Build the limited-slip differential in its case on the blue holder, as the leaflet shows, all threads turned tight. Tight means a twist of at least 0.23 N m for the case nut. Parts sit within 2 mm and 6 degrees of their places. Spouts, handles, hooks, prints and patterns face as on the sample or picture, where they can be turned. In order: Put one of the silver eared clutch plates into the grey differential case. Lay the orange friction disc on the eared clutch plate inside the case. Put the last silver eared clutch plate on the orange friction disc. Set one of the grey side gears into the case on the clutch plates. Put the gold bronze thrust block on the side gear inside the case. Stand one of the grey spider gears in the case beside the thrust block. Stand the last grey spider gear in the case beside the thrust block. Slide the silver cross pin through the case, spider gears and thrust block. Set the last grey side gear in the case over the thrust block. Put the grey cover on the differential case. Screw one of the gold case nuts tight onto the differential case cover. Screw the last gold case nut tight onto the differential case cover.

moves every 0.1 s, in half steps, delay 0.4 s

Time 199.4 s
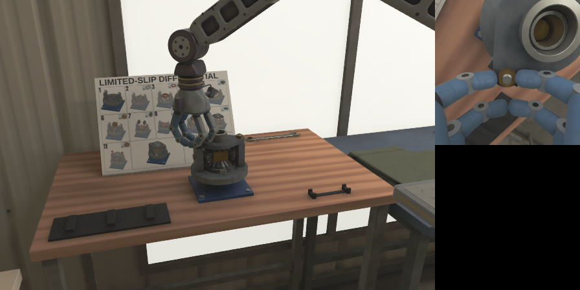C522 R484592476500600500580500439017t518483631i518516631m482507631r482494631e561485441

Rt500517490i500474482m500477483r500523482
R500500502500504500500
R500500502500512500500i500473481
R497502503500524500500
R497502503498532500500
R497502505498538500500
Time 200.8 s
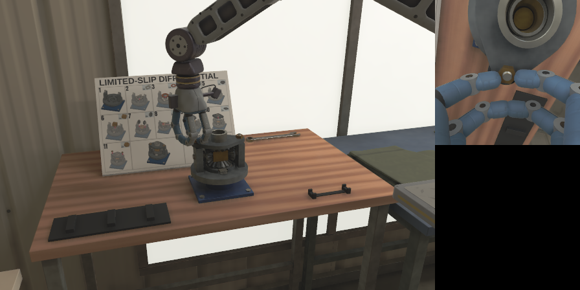C522 R483591477500600500552500415013t518486631i518515631m482505629r482495629e560487441

Rt501500500i500499500m500499500r500501500
Rt500499500i500501500m500500501r500500501
R503506503m500501500r500499500
Rt500498500i500501500
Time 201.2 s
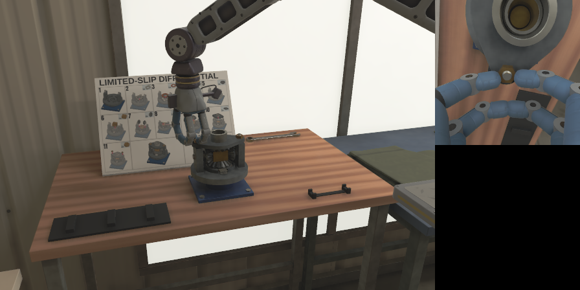C522 R483591477500600500548500412013t518486631i518515631m482505629r482495629e560487441

Rt500498500i500501500m500501499r500499499
Rt500495500i500504500m500504499r500496499
R500500500t500492499i500508499m500511500r500489500
Rt500496500i500508499m500511501r500489501
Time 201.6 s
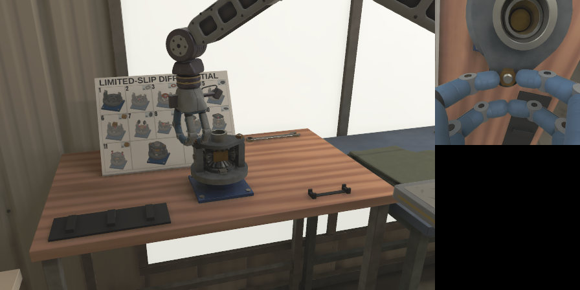C522 R483591478500600500547500412016t518485631i518517632m482507630r482493630e560487442

Rt500500499i500504499
Rt500503500i500499500m500504501
Ri500497500r500498500
Ri500496500
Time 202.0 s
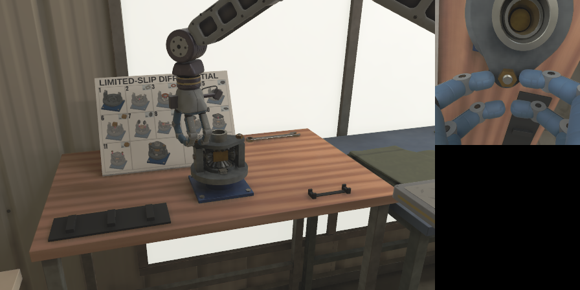C522 R483592478500600500547500412027t518478631i518522631m482513629r482487630e560487442

Ri500497500
hold
hold
R500484500t500496500i500503500m500504500r500496500
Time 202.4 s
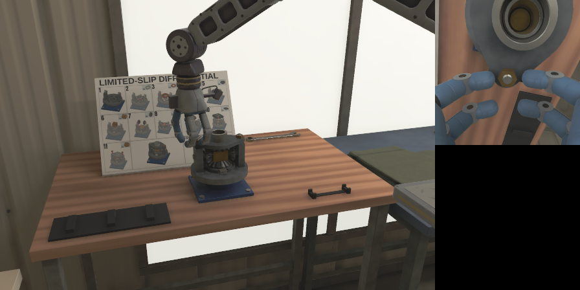C522 R483592478500600500547500412026t518480631i518522631m482519631r482481631e560487442

R504468501t500493500i500507500m500508500r500493500
R526454504t500490500i500510500m500511500r500490500
R552454506t500489502i500511502m500512502r500489502
R578456510t500489507i500512507m500512507r500488507
R592462511t500490510i500512511m500512511r500488511
